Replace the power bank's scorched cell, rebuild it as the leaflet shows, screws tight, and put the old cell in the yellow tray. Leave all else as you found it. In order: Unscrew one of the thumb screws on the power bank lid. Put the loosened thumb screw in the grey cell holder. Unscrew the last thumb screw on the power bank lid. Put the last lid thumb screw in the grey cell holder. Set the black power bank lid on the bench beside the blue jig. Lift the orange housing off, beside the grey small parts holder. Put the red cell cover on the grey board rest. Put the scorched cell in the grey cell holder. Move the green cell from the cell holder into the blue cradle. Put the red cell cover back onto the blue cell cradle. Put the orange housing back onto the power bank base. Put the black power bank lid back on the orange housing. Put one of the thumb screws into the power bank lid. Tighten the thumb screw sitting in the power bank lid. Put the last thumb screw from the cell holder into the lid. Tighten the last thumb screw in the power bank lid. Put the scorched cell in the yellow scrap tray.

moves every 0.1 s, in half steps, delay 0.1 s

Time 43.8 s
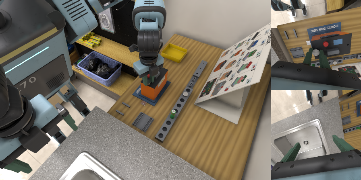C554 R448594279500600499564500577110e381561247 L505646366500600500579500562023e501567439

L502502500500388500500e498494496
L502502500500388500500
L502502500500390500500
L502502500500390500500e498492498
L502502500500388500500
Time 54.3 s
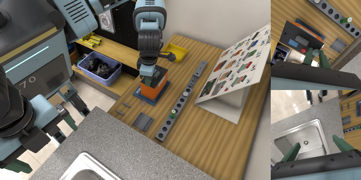C554 R448594279500600499564500577110e381561247 L505646366499600500498500400023e502572440

L500502500500382500500
L500502500502382500500e500494498
L500502500500382500500
L500502500500382502500
L500502500500382502500
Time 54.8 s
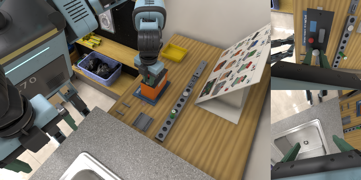C554 R448594279500600499564500577110e381562247 L505646366500600500589500454023e502570440

L500502500500382500500e500498500
L500502500502382500500
L500502500500380502500
L500502500500380502500
L500502500500382500500e498494498
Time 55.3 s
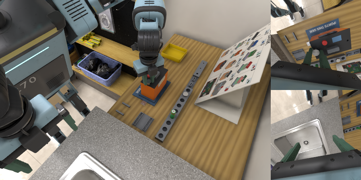C554 R448594279500600499564500577110e381561247 L505646366500600500580500560023e501567439

L502500500500382500500
L502500500500382502500
L502502500500382500500e498490498
L502500500500382500500
L502500500500382500500
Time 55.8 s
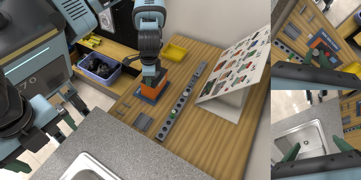C554 R448594279500600499564500577110e381562247 L505646366499600500493500600023e501566438

L502500500500380500500e498494498
L502500500500380500500
L502500500500388500500
L502500500500416500500
L500500500500458500510
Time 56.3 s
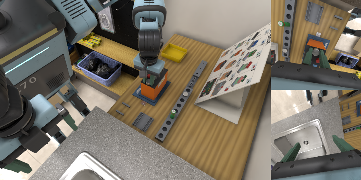C554 R448594279500600499564500577110e381561247 L505646365499600500409499542023e500563437

L500500500500526500500
L500500500500586500500
L500500500500612500500e505518507
L500500500500618500500
L500502502500618500500
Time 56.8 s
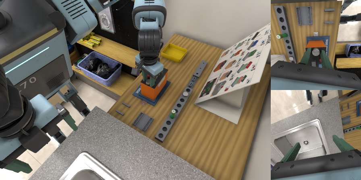C554 R448594279500600499564500577110e381561247 L505646366499600500443500582033e501564438

L500500500500618500500
L500500500500618500500
L500500500500616500500e504514504
L500500500500618500500
L500502500500618500500
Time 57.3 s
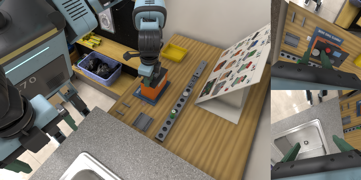C554 R448594279500600499564500577110e381561247 L505646366499600500558500582033e501567439

L500500500500618500500
L500500500500618500500
L500500500498618500500e501512506
L500500500498616500500
L500500500500616500500
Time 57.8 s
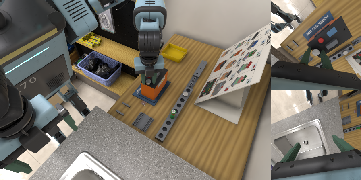C554 R448594279500600499564500577110e381562247 L505646366499600500599501485033e502569440

L500500500500618500500e502508498
L500500500500618500500
L500500500500618498500
L500500500498618498500e502512502
L500500500500618500500
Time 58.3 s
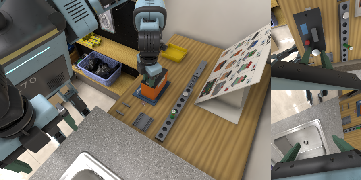C554 R448594279500600499564500577110e381562247 L505646366500600500541500409033e502570440

L500500500500616500500
L500500500500616500500
L500500500500618500500e502510502
L500500500500612500500
L500502500500584500500
